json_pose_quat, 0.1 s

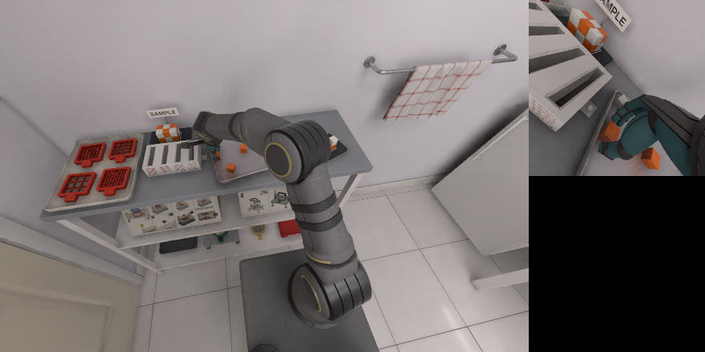R 554 227 26, -11 0 -99, 99 -4 -11, 38, tips 12 13 104, 18 64 106, 3 65 106. Base. Camera 12 146 596, 58 -11 -81, -18 -98 0
{"arm": {"position": [0.554, 0.227, 0.026], "rotation": [0.039, -0.721, -0.691, 0.038], "gripper": 0.038, "thumb": [0.012, 0.013, 0.104], "index": [0.018, 0.064, 0.106], "middle": [0.003, 0.065, 0.106]}, "base": [0.000, 0.000, 0.000]}

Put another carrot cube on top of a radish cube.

{"arm": {"gripper": 0.037, "thumb": [0.012, 0.016, 0.104], "index": [0.018, 0.061, 0.106], "middle": [0.003, 0.062, 0.106]}}
